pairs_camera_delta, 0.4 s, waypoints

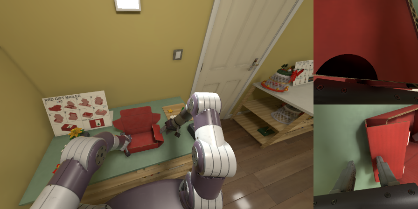R 55 200 766, -54 60 59, -83 -27 -49, 46. L -239 247 775, -23 18 96, -95 15 -26, 18. Base. Camera 725, 0 -75 -66

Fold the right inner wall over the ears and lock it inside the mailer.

R: position x=-30 y=+0 z=-7 rotation rx=-0.9 ry=-5.5 rz=+8.4 grip=+1 | L: position x=-2 y=+8 z=+7 rotation rx=+1.7 ry=-1.8 rz=-0.3 grip=-1 | base forward=+0 left=+0 turn_left=+0.0
